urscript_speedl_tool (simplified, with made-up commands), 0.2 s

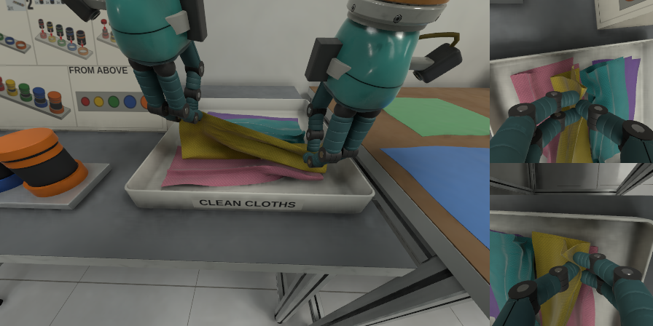R 102 139 203, -2 97 25, 5 25 -97, 0, tips 0 0 144, 12 10 147, -12 16 144. L -83 100 233, -6 93 35, 23 -33 92, 0, tips 0 14 143, 12 1 143, -12 4 144. Base. Head 0 40. Camera 196, 0 64 77, 100 0 0

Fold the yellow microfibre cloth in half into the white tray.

right: speedl(in_tool([0.000, 0.000, 0.000, 0.00, 0.00, 0.00]), a=5)
right: rq_move(255)
right: set_thumb([0.000, 0.000, 0.000])
right: set_index([0.000, 0.000, 0.000])
right: set_middle([0.000, 0.000, 0.000])
left: speedl(in_tool([0.002, -0.012, 0.001, 0.00, 0.00, 0.00]), a=5)
left: rq_move(255)
left: set_thumb([0.000, 0.000, 0.000])
left: set_index([0.000, 0.000, 0.000])
left: set_middle([0.000, 0.000, 0.000])
set_base([0.000, 0.000, 0.00])
set_head([0.00, 0.00])
